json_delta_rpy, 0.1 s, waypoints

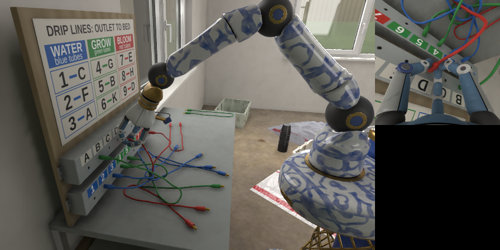R 673 -186 165, 45 -18 -88, 31 95 -3, 6, tips 0 -17 146, 7 4 144, -5 4 143. Base. Camera 608 530 529, -16 -90 -40, -98 18 0

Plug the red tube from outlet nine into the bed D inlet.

{"arm": {"position": {"x": 3.5, "y": -1.1, "z": -0.9}, "rotation": {"roll": 0.6, "pitch": 0.3, "yaw": -0.5}, "thumb": {"thumb_x": 0.5, "thumb_y": 25.5, "thumb_z": -15.5}, "index": {"index_x": -8.0, "index_y": -16.0, "index_z": -9.9}, "middle": {"middle_x": 2.0, "middle_y": -15.1, "middle_z": -5.0}}, "base": {"forward": 0.0, "left": 0.7, "turn_left": 0.0}}
